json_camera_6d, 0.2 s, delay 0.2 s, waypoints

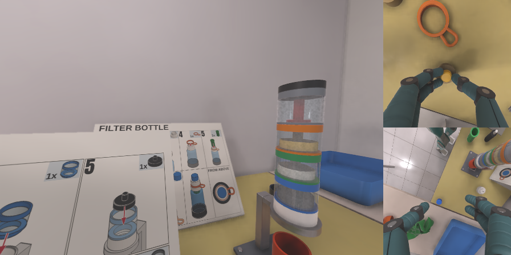R 354 -67 150, 0 100 6, -70 -5 71, 68, tips 0 -43 145, 12 42 146, -12 42 146. L -455 233 228, 0 100 8, 78 -5 63, 15, tips 0 17 146, 12 -15 147, -12 -15 147. Base. Camera 280, 0 -100 -7
{"right": {"position": [0.354, -0.067, 0.150], "rotation": [-0.713, 0.044, -0.700, -0.701, -0.047, 0.711], "gripper": 0.068, "thumb": [0.000, -0.043, 0.145], "index": [0.012, 0.042, 0.146], "middle": [-0.012, 0.042, 0.146]}, "left": {"position": [-0.455, 0.233, 0.228], "rotation": [-0.630, -0.060, 0.774, 0.776, -0.048, 0.629], "gripper": 0.015, "thumb": [0.000, 0.017, 0.146], "index": [0.012, -0.015, 0.147], "middle": [-0.012, -0.015, 0.147]}, "base": [0.000, 0.000, 0.000]}

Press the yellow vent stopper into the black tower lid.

{"right": {"position": [0.354, -0.066, 0.150], "rotation": [-0.712, 0.046, -0.700, -0.702, -0.055, 0.710], "gripper": 0.069, "thumb": [0.000, -0.043, 0.145], "index": [0.012, 0.042, 0.146], "middle": [-0.012, 0.043, 0.146]}, "left": {"position": [-0.455, 0.227, 0.228], "rotation": [-0.624, -0.051, 0.780, 0.782, -0.048, 0.622], "gripper": 0.000, "thumb": [0.000, 0.008, 0.143], "index": [0.012, -0.011, 0.145], "middle": [-0.012, -0.008, 0.145]}, "base": [0.000, 0.000, 0.000]}
